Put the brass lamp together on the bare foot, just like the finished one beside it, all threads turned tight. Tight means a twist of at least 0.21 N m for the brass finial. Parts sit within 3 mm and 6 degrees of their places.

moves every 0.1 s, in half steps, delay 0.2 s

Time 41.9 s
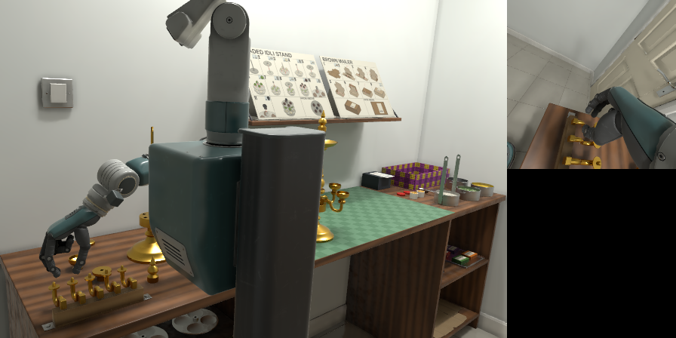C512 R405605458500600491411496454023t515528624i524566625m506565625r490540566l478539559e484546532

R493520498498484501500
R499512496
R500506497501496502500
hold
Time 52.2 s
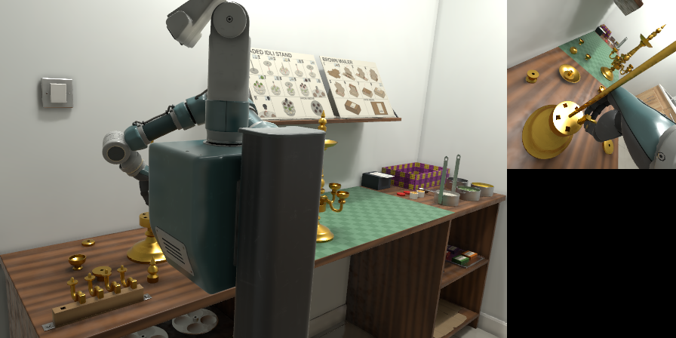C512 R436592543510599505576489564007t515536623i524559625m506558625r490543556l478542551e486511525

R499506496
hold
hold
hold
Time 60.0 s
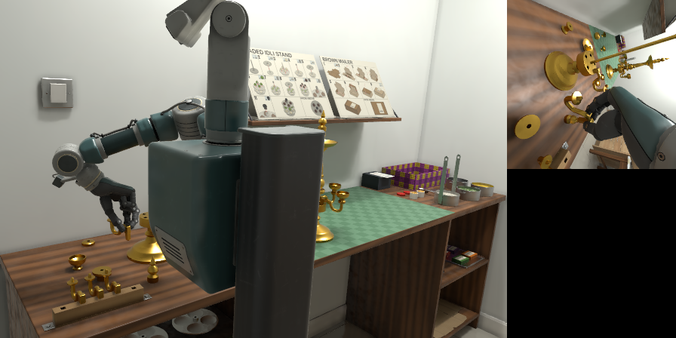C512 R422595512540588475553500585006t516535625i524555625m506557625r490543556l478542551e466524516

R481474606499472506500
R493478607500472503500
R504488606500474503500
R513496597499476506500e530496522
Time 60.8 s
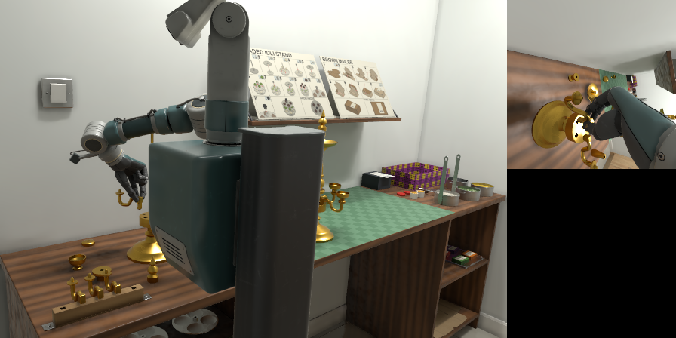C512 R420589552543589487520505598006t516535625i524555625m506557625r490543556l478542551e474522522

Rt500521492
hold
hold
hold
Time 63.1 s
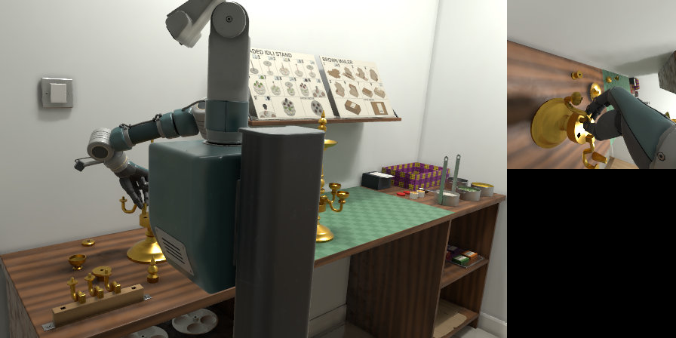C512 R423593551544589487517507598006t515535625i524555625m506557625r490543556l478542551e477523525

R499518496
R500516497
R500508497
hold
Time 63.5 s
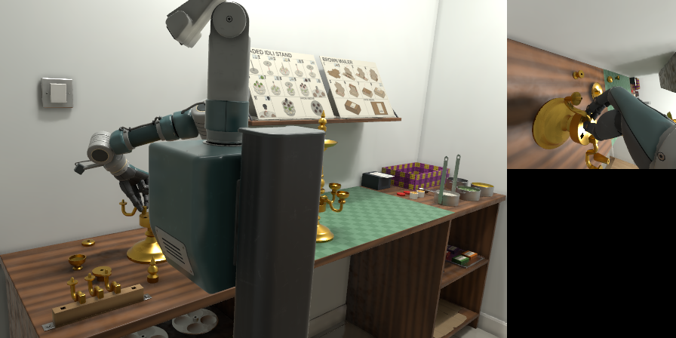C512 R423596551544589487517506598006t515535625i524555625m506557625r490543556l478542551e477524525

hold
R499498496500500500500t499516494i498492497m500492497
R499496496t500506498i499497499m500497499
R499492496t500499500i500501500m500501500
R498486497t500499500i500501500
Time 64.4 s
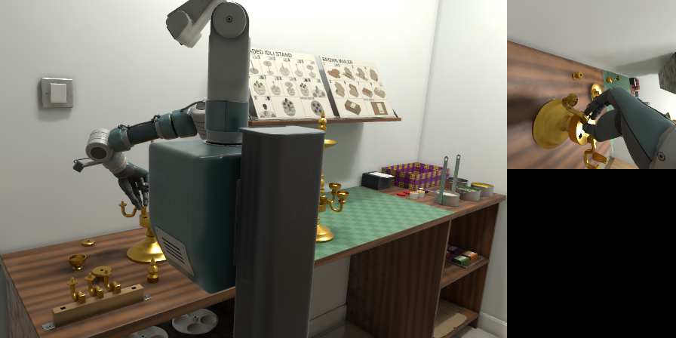C512 R421592551544589487517507598011t515533625i524558626m506559625r490543556l478542551e476524524

R482484441503522498500r500498506l501498505
R486496411505530496500r500499504l501499504
R496506394506536495500m500501500r500498504l501499506
R504510388503538495500r500498503e470508475
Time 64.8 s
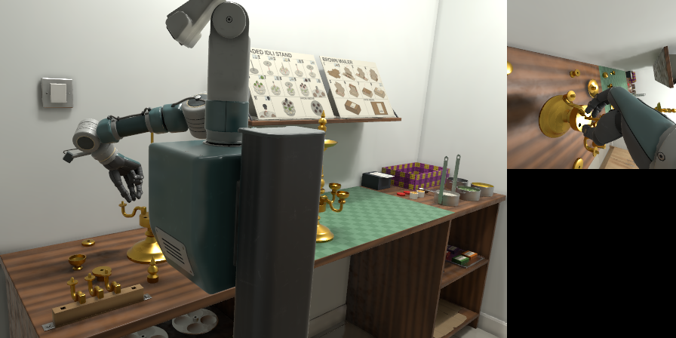C512 R417586543543589483528505596022t515528624i524565625m506565625r490541560l478540554e471521520

R514514388503536495500r500499503l500499503e473498475
R519516388503534495500e479492476
R526522391503530495500r500501502l500500501e484498482
R530530393502526496500e487508490
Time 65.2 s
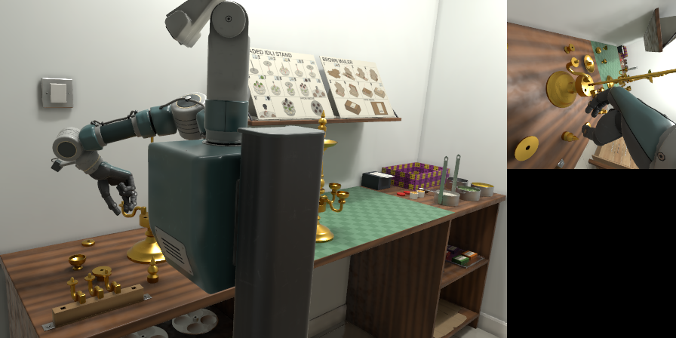C512 R418589520540588476551500586023t515528624i524565625m506565625r490539564l479539559e465522515

R531536394499522496500e490524497
R531540397499520496500e488540501
R531544400500516497500e488554504
R530548403500514497500e488568504
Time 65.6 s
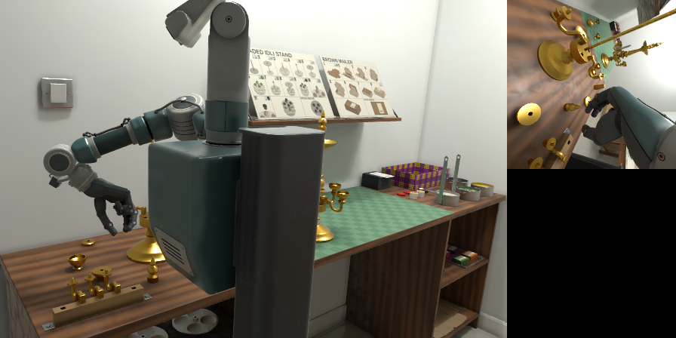C512 R423596498538588470566497575023t515528624i524565625m506565625r490540566l479539559e463523512

R528554407500512497500e487578500
R524554417499512498500e485576494
R516544439499510498500e489558493
R509530463e496544495
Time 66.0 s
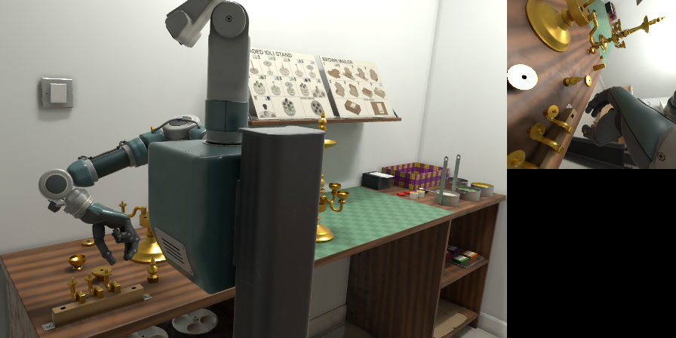C512 R429606478536588468573495569023t515528624i524565625m506565625r490540566l479539559e460536513

R504518482500504500500e498528497
R501508494e499512498
R500504500e500506500
hold
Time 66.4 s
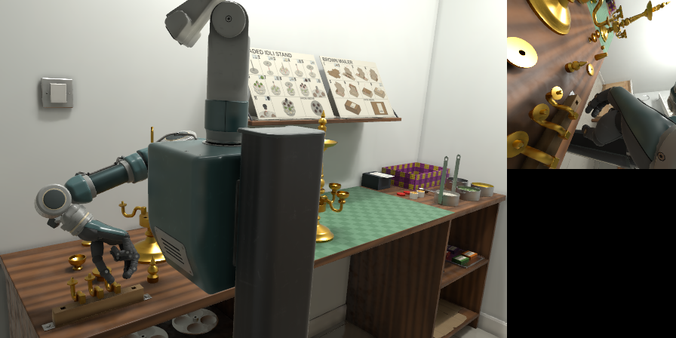C512 R430612471535587466576495565023t515528624i524565625m506565625r490540566l479539559e458545512

hold
hold
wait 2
R502500499
R503500500
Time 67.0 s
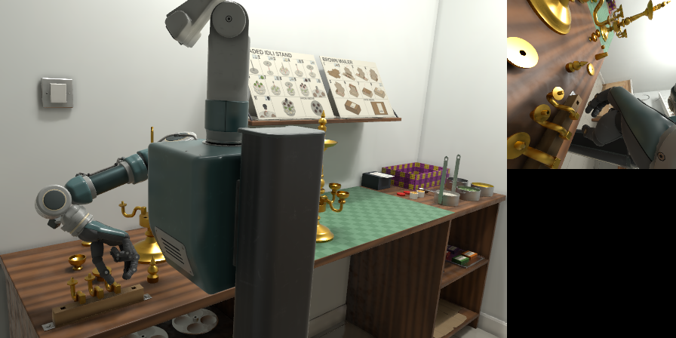C512 R430612471535587466576495565023t515528624i524565625m506565625r490540566l479539559e459546512

hold
R502500499
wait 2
R492510506
R485520517t500502500i499499500m500498500
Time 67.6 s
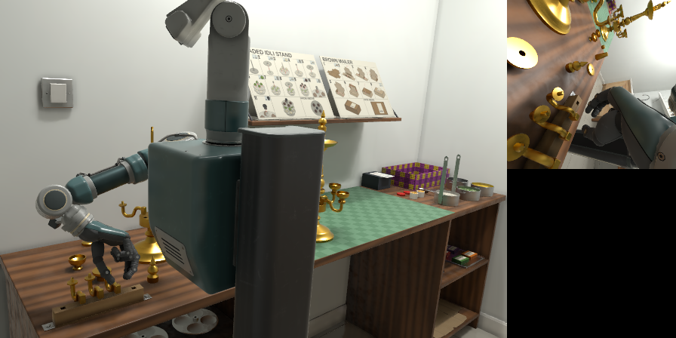C512 R430613471535587466576495565023t515528624i524565625m506565625r490540566l479539560e459546512

R485526517t500501500i499500500m500499500
R490528510t500508499i499497500m500497499r500500499l500500499
R495522504500500500500t500503500i500497500m500498500r500500501l501500500
R498514501t500505499m500497499r499500500l500500499
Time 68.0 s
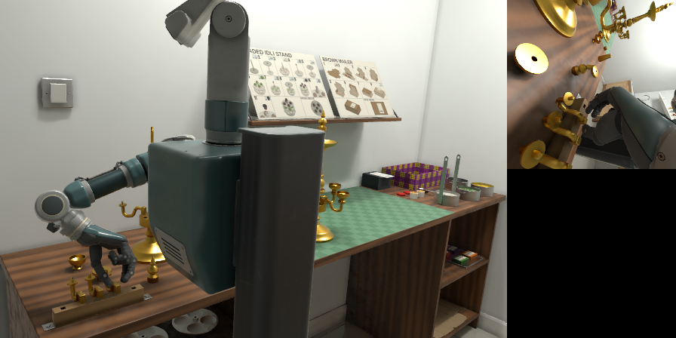C512 R428617474535587466576495565020t515529624i523565625m506564625r490540566l479539559e458548511

Rt501512496i499494498m500493498r500500498l500500498
Rt502518493i499492497m500491496r500500497l501500497
Rt501513496i499495498m500494498r500500497
Rt501514495i500496499m499493497r500500497l501501498
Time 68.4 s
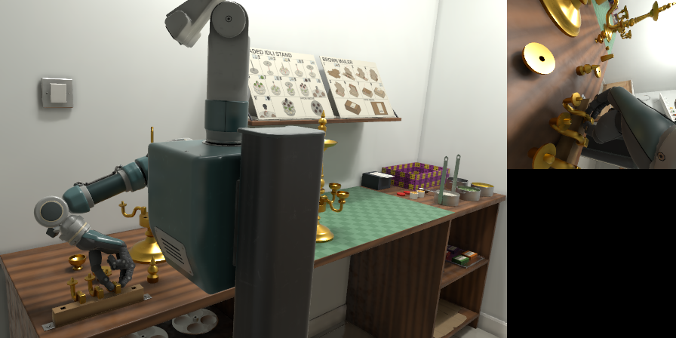C512 R427619475535587466576495565009t515536623i523559624m506560624r490540564l479539558e458550510

Rm499492497r500500497l500500498
R503492498t501515495i499495499m500491497r500500497l500500498
R503482498m500491497r500500497l500500498
R502470499t501516494i499493498r500501497l500501498
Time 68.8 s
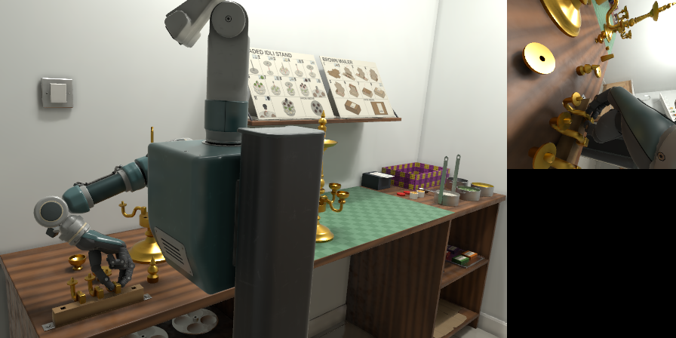C512 R427619475535587466576495565008t516537623i523558624m506560624r490540561l479540555e458550510

R502460499m499490496l500501498e498466501
R502458499e498458501
R502466499t501517494r500501499l500501499e500468500
R502478499e500482500
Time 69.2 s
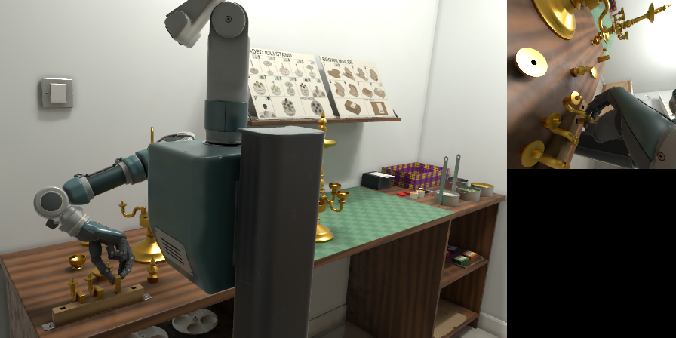C512 R427613475535587466576495565007t516537623i523559625m506559624r490541558l479541552e458546511

R502488499
Ri499492497r499501499l500501499
R500498497
hold
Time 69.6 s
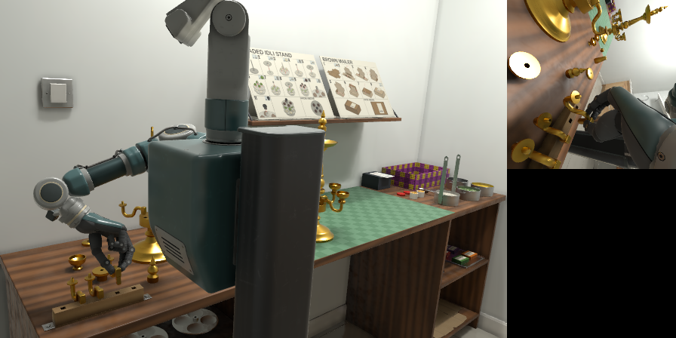C512 R427609475535587466576495565007t516537623i523559625m506559624r490541557l478542552e458541511

hold
hold
R502482499500492500500e495480494
R500462500501480502500e493454488
R496438501502470503500e490426477
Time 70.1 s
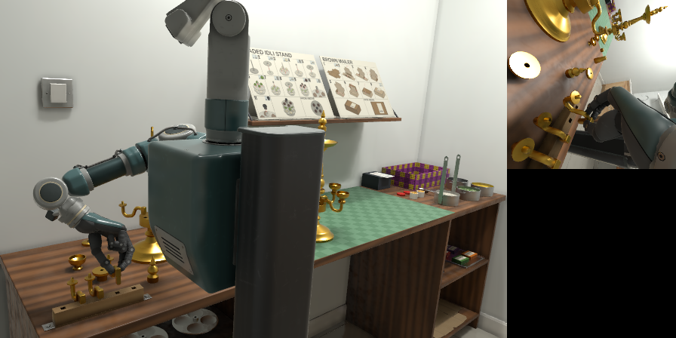C512 R427609475535587466575495566007t516537623i524558625m506559624r490542556l478542551e458541511

R492422503501464502500e496408472
R490410510501462502500e502396468
R486406518501462502500t499517494r500501500e510398467
R480404526501462502500e517404466
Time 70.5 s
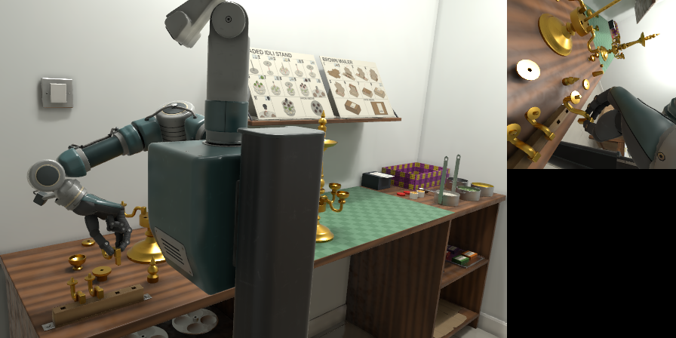C512 R426595476541588475559496581007t516537623i524558625m506559624r490542556l478542551e457527507

R475404533500460503500e521414468
R472408539501460504500e526426475
R469416545501462504500e525444483
R467428549501462502500
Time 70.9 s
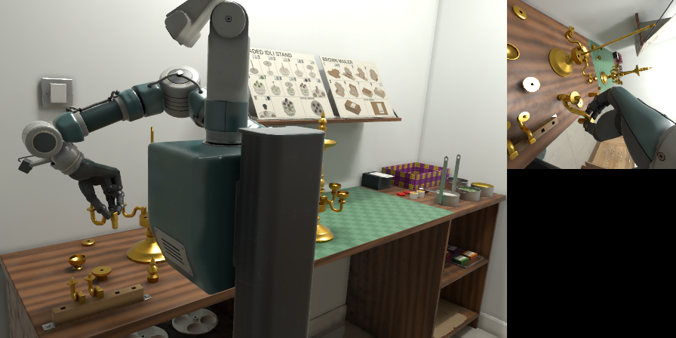C512 R422575483545588487534496594007t516537624i524558624m506559624r490543556l478542551e460506500

R465438553501460502500
R466452557500460503500e518500526
R469464557500462503500e519518541
R473480559500462503500e519528546
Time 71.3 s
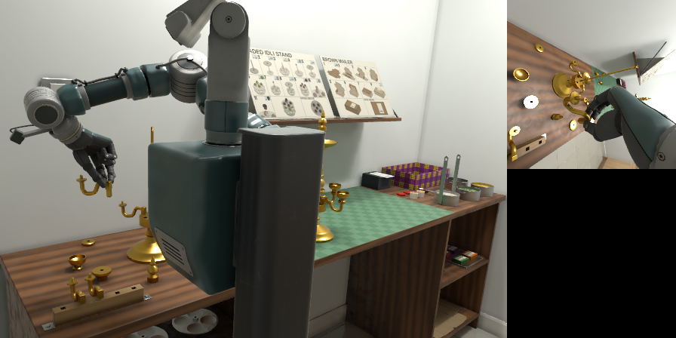C512 R415560494546589500507496600007t516537624i524558624m506559624r490543556l478542551e465497498

R476490557501460504500e522524544
R480500556501460504500e527520545
R486510554500462503500
R494520553500462503500
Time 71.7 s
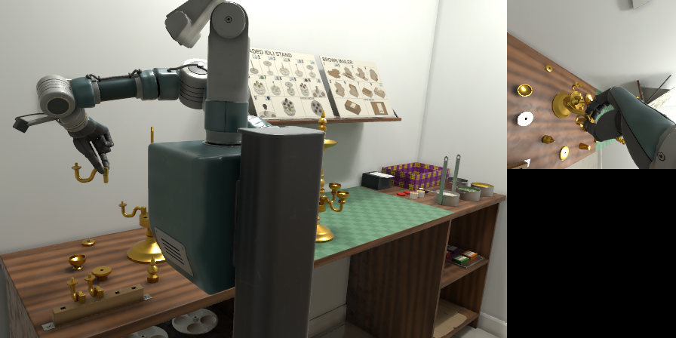C512 R409557508543590512478497598007t516537624i524558624m506559624r490543556l478542551e469501507

R498528552500462503500
R505536552500462503500
R511540550500462503500
R520548548500462503500
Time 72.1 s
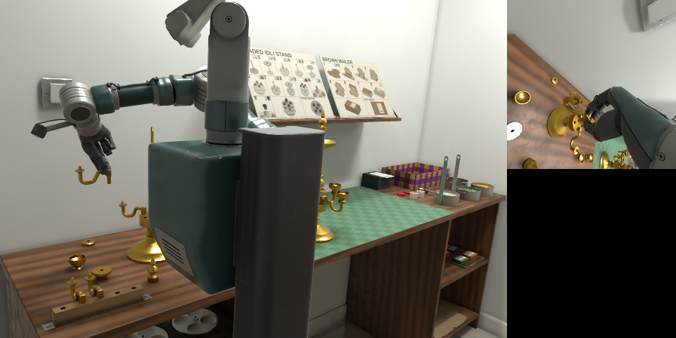C512 R407562520537590523452497588007t516537624i524558624m506559624r490543556l478542551e477504516

R526552546498462504500
R536558543497462502500e577530549
R542560541498462501500e584532546
R550564535498462501500e585538540
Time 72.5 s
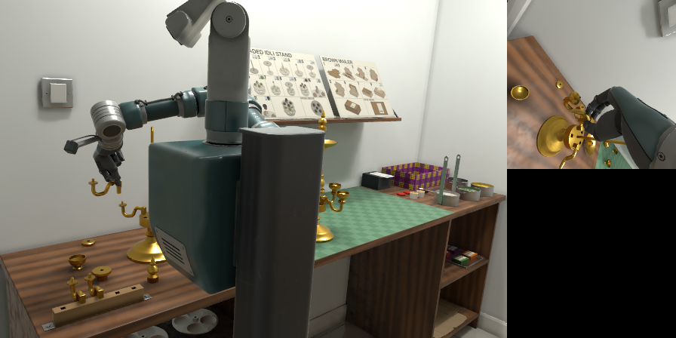C512 R411572531528591531430497571007t516537624i524558624m506559624r490543556l478542551e490510527

R552564530498466501500e586540535
R542550521498474501500e567532524
R527534509500484500500e544520514
R511516501500492500500
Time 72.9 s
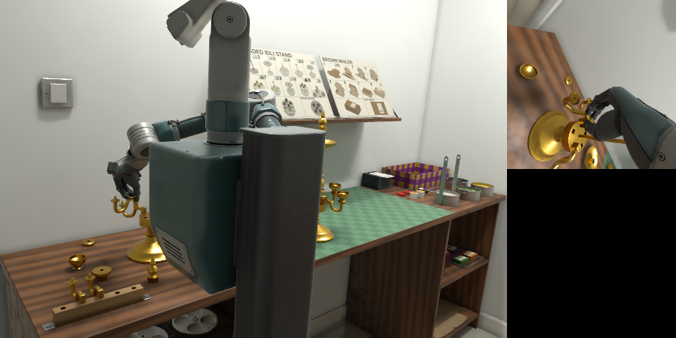C512 R421586539519591536414498551007t516537624i524558624m506559624r490543556l478542551e507517535

R504508499
hold
hold
hold
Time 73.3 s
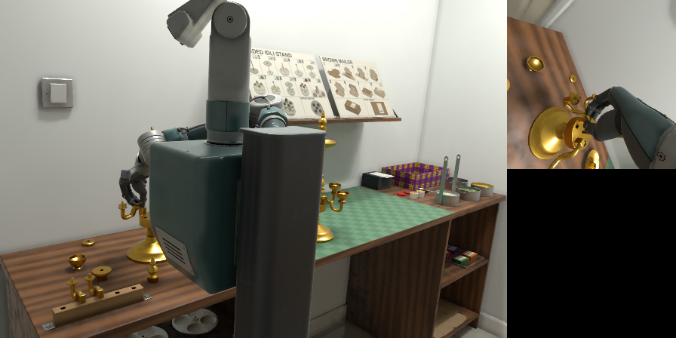C512 R424590540517591537411498546007t516537624i524558624m506559624r490543556l478542551e513520537

hold
hold
hold
R499496496
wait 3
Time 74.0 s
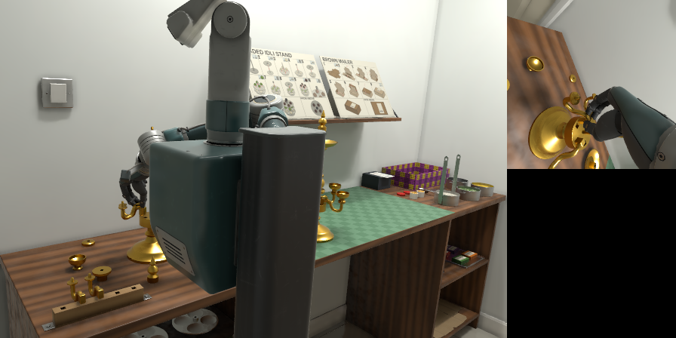C512 R424590540517592536411498546007t516537624i524558624m506559624r490543556l478542551e513520537

R507502499
R513506500500502500500
R513506500
R507502499502502499500
R502502499
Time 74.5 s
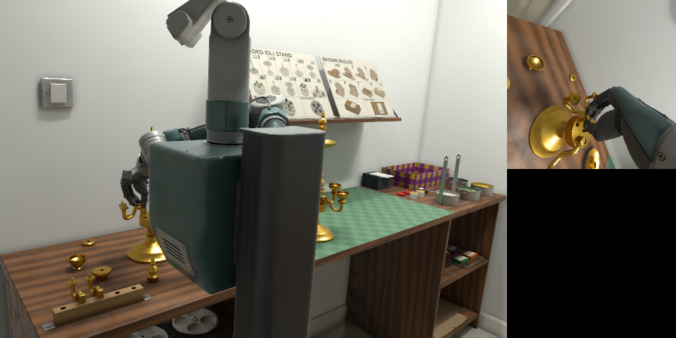C512 R425590540517592536411498546007t516537624i524558624m506559624r490543556l478542551e514520537

R500504500
R501506502
R501506502
R500506497
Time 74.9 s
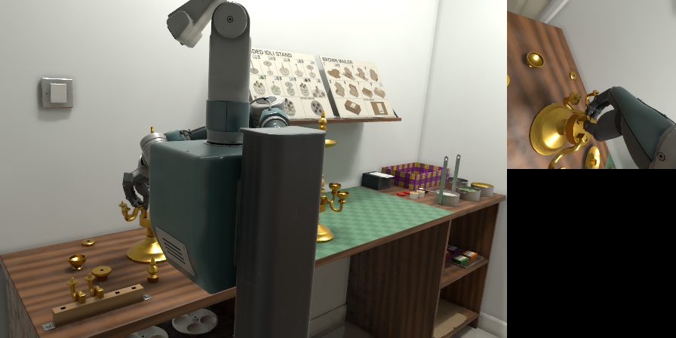C512 R426591541518591537412499547007t516537624i524558624m506559624r490543556l478542551e514521537

R499506496
hold
R499500496
hold
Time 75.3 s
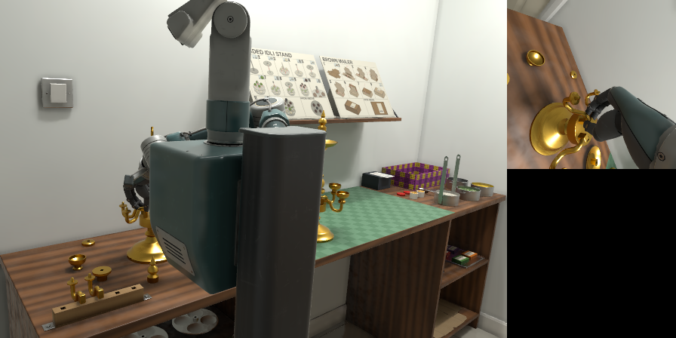C512 R426593541518591537412499547007t516537624i524558624m506559624r490543556l478542551e514522537

Rt498517493
hold
R499506496
R500512497
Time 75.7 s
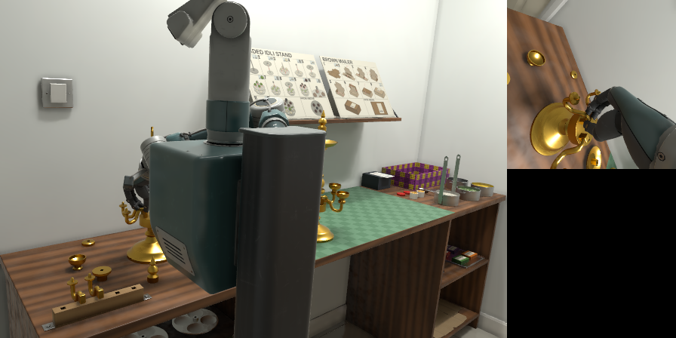C512 R426593541518591537412499547007t516537624i524558624m506559625r490543556l478542551e514522537

R500516497
R499514498
R500510497
R500502497
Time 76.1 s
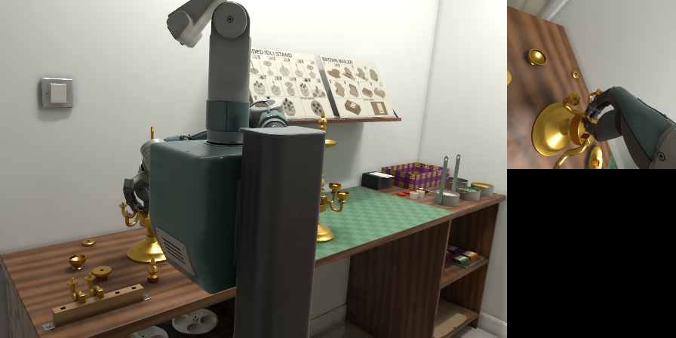C512 R426596541518591537412499547007t515537623i524558624m506559625r490543556l478542551e514523538

hold
hold
Rt500509497i499496499m500495498
Rt500501500i500501500m500499500
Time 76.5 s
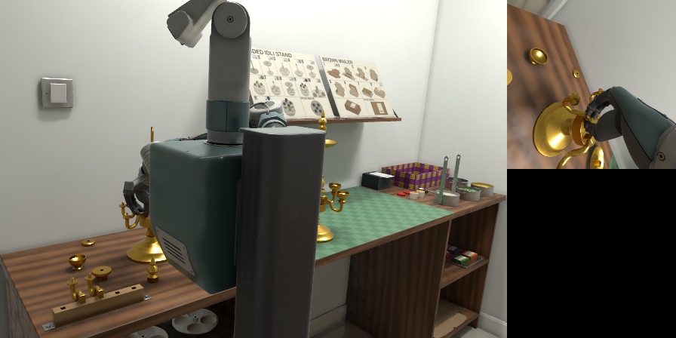C512 R426597541518591537412498547007t515537623i524558624m506559625r490543556l478542551e514524538

R499492496t500499500m500501500
R498484494t500499500i500502500m500502500
R492462486t500499500i500502500m500502500e498474494
R488444471497498500500t500498500i500502500m500503500
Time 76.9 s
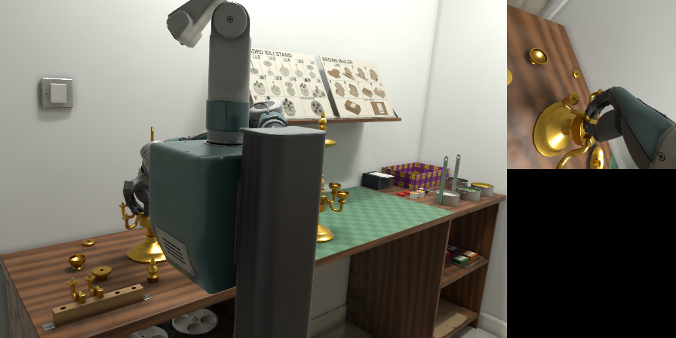C512 R426596541518591537412499547011t515534624i524560625m506560625r490543556l478542551e514524538

R488440449494486502500t500496500i500503500m500503500r500499502l500498502
R493450429488474507500t500495500i500503500m500503500r500497504l500499502
R503472414483468508500r500498506l501498505
R515494402482466506500r500499504l501499503e528504503
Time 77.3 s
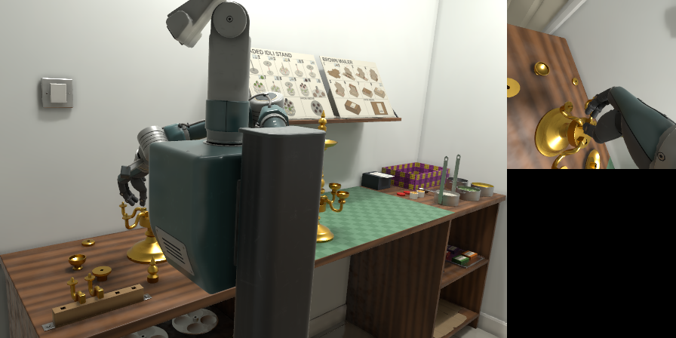C512 R424586533515593535409499541017t515531624i524563625m506564625r490542557l478541552e513518536

R519514394482466506500i500501501l501498504e522512506
R520526393481466505500r500500502e519520508
R523540396480466503500r500500502l501499503e512532509
R520548403480466503500r500500502e505538509
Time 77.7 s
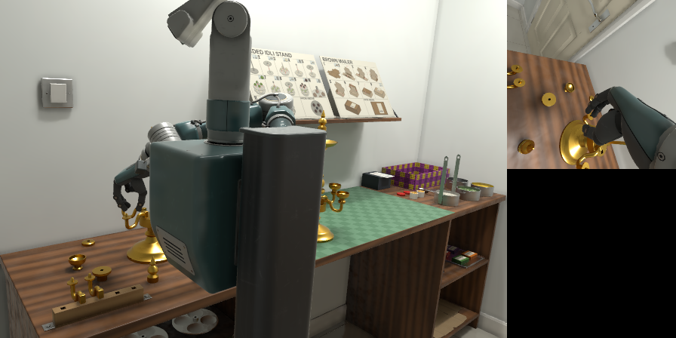C512 R426585513502597525402497518021t515529624i524565625m506565625r490540562l479539557e519519537

R511552410478466502500r500500502
R500552416480464500500r500500502l500501501
R486548424482464499500
R474544431480466498500
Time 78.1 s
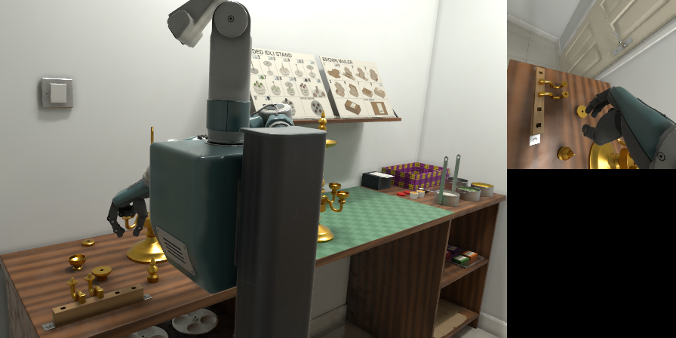C512 R429596492496599510400497493021t515529624i524565626m506565625r490540565l479538559e519526539

R462540438479466496500e446516496
R456536443479466496500e432506487
R448530447481466495500e428502486
R446526451482466494500
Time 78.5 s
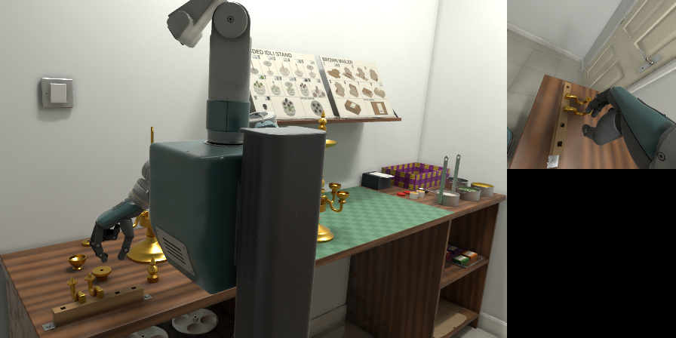C512 R423605478498600495405496468021t515529624i524565626m506565625r490540566l479539559e509532539

R445524456482468494500
R452520461485468494500
R469516471488474494500
R488512481492482496500
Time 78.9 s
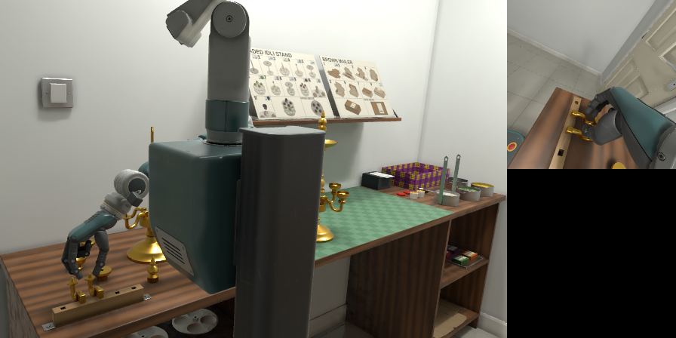C512 R412611468506598482415495447021t515529624i524565626m506565625r490540566l479539559e494535535

R497506490494490499500
R501502494497496500500
hold
hold
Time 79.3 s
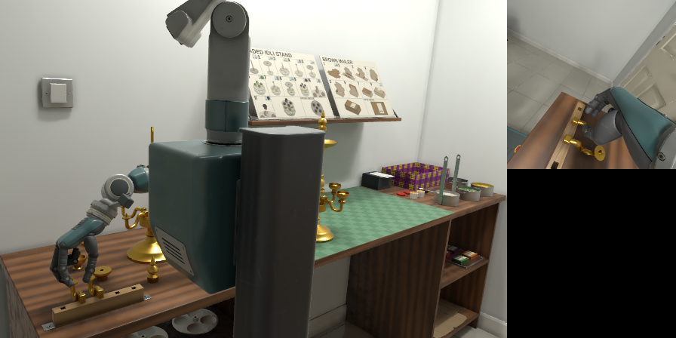C512 R409613465511597477422494438021t515529624i524565626m506565625r490540566l479539559e489546533

hold
hold
hold
R500502497
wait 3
R506508488
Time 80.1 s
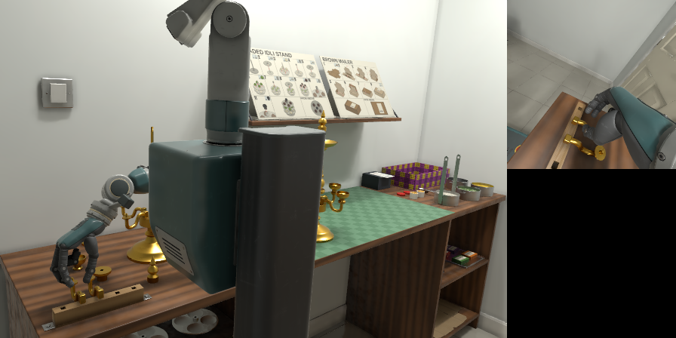C512 R409613465511597477422494438021t515529624i524565626m506565625r490540566l479539559e489546534

R514518479502498499500t500501501i500497500m500498501
R516526478t500502500i500498499m500499500e492504496
R512528483t501509498i499494499m500496499r500500498l500500498e492502496
R505522491t500502500i500499500m500499500r500501500l500499500e495510497
R502514496t500508498i500496499m500496499r500500499l500500499
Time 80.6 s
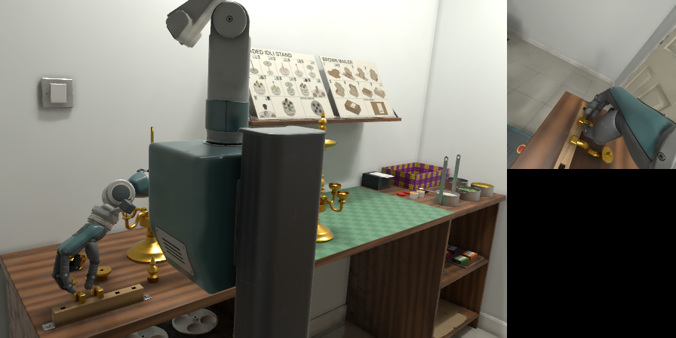C512 R411617462512597478422495437019t515530624i524563625m506564625r490540566l479539559e488547533

R500506497t501511497i500495498m500495498r500500497l501500497
Rt500497501i500502501m500501501r500500501l500500501
Ri500503501m500500501
Rt500504499i500499500m500499500r500500501l500500502
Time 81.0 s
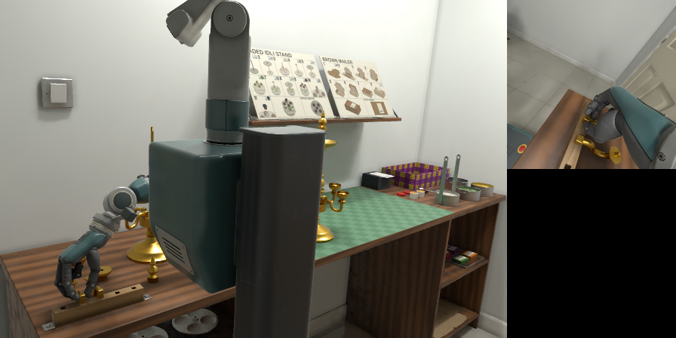C512 R412620461512597478422495437009t516535623i524560624m506559624r490540564l479539558e488548533

Rt501515495i499493497m500493497r500500497l501501498
Rt502521492i498489496m500491496
Rr500500497l501500497
Rr500500497l500500498
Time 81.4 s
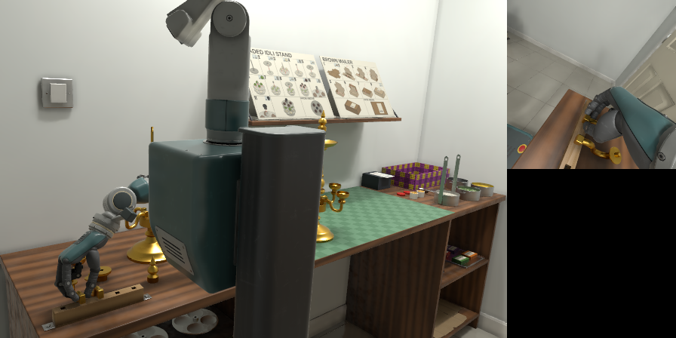C512 R412620461512597478422495437009t516535624i523560625m506559624r490540565l479539559e487548533

R499498496t502517494l500500498
R499488496r500500497l500500498
R499476496l500501498
R500464497r500501497l500501498
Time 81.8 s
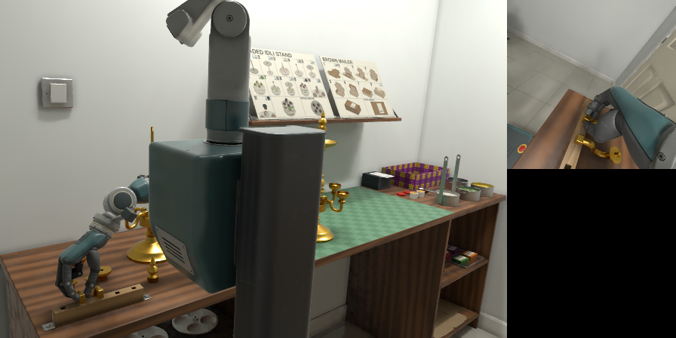C512 R412620461512597478422495437007t516536623i523559624m507558624r490540561l479540555e487548533

R500458497
R500462497r500501498l500501498
R500472497
R500484497
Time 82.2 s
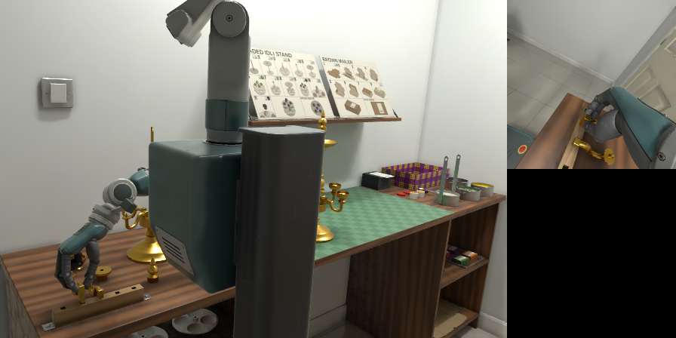C512 R412613461512597478422495437007t516536623i523559624m507558624r490541558l479541553e488545533

R499492498r499501499
R499496498
hold
hold
